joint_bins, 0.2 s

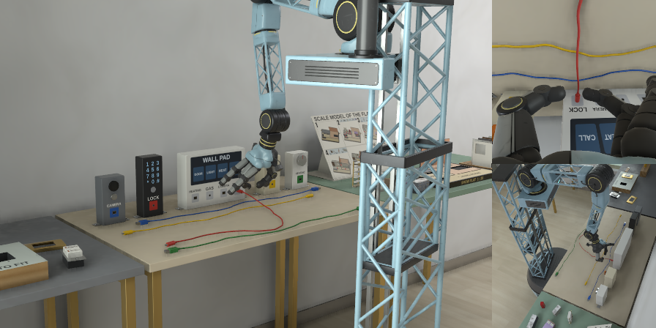R joints 19 73 2 122 -4 -36 -89, 563 -137 67, 37 -5 -93, 26 96 5, 28, tips 0 -26 158, 30 124 157, 0 25 160, -30 124 157. Torso joints 783. Base. Camera -912 1798 638, 60 -77 -20, -79 -62 1

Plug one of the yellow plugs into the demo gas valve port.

134 128 128 137 141 117 136 45 128 128 128 128 128 128 128 128 128 128 128 128 128 128 128 128
